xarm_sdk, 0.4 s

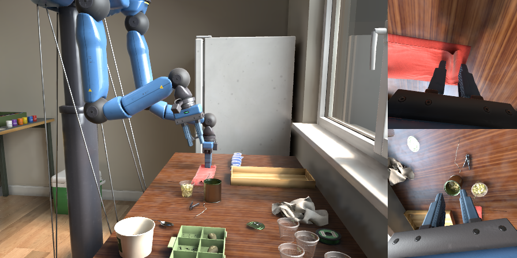R 435 -205 983, 26 0 -97, -97 0 -26, 31. L 420 250 768, -1 0 -100, 0 100 0, 26. Base. Camera 619 -1282 1215, -17 97 -17, 98 17 0
right.set_servo_cartesian([434.6, -205.1, 983.3, -164.9, -0.2, -90.1])
right.set_gripper_position(278)
left.set_servo_cartesian([419.7, 249.9, 767.6, 179.7, -0.5, 179.8])
left.set_gripper_position(238)
base.move(0.0, 0.0, 0.0)

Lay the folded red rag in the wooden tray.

right.set_servo_cartesian([434.6, -205.1, 983.2, -164.9, -0.2, -90.1])
left.set_servo_cartesian([419.3, 248.3, 773.0, 179.7, -0.4, 179.8])
left.set_gripper_position(365)
base.move(0.1, 0.0, 0.0)
